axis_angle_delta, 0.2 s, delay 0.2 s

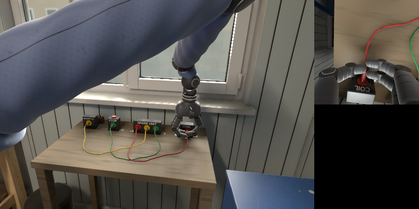R 591 -817 34, 5 -1 -100, 18 98 0, 0, tips 0 -13 158, 15 8 160, -15 10 160. Base. Camera -171 -557 467, 93 -15 -34, -15 -99 2

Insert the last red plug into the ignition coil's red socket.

position: 0.5 -0.2 -0.5; rotation: -0.22 -0.93 -0.29 0.2; thumb: 0.0 0.4 -0.2; index: 0.0 -0.1 -0.1; middle: 0.0 -0.4 -0.2
base: 0.0 0.0 0.0
